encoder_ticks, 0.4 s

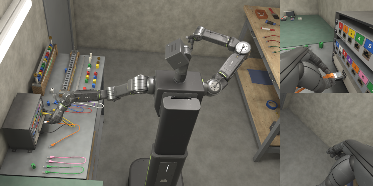R joints 127 44 -112 108 82 -69 65, 545 -158 354, 0 0 -100, 100 0 0, 81, tips 13 -10 103, 18 89 104, 3 90 105, -11 90 102, -24 88 86. L joints 33 27 101 89 -63 -58 85, 6 769 111, -2 65 -76, 100 2 -1, 2, tips 13 -29 104, 13 -49 105, 5 -38 53, -8 -35 48, -18 -34 43. Torso joints 812. Base. Camera -1159 343 1588, 70 -7 -71, -2 -100 8
3488,2553,769,3277,2984,1268,2791,81,13,-10,103,18,89,104,3,90,105,-11,90,102,-24,88,86,2419,2357,3196,3066,1331,1390,3015,2,13,-29,104,13,-49,105,5,-38,53,-8,-35,48,-18,-34,43,812,0,0,2048

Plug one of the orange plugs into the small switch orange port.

3487,2552,769,3276,2984,1268,2790,81,13,-10,103,18,89,104,3,90,105,-11,90,102,-24,88,86,2407,2389,3202,2999,1319,1407,3048,0,16,-50,95,17,-29,96,5,-38,53,-9,-35,47,-18,-34,43,812,0,0,2048
